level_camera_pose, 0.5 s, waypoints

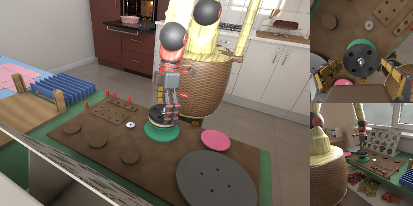R 64 386 556, 0 100 0, -24 0 97, 128. Camera 483, 4 53 85, 100 -7 0
R516596389500600500476500597128

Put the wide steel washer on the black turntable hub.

R516593389501600500477500597128
